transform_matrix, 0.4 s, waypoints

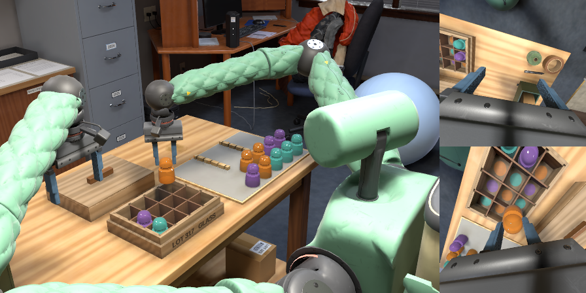R 722 -129 184, 0 -1 -100, 73 68 -1, 40. L 610 278 326, 0 0 -100, 0 100 0, 110. Base. Camera -214 875 883, 53 -73 -43, -81 -58 -2
right matrix: -0.680 0.734 -0.002 0.722 0.734 0.679 -0.008 -0.129 -0.004 -0.007 -1.000 0.184; gripper: 0.040
left matrix: -1.000 -0.001 -0.003 0.610 -0.001 1.000 0.002 0.278 0.003 0.002 -1.000 0.326; gripper: 0.110
base: 0.000 0.000 0.000

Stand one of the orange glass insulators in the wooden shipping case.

right matrix: -0.680 0.733 0.001 0.749 0.733 0.680 -0.007 0.004 -0.006 -0.004 -1.000 0.168; gripper: 0.030
left matrix: -1.000 -0.001 -0.003 0.610 -0.001 1.000 0.001 0.279 0.003 0.001 -1.000 0.326
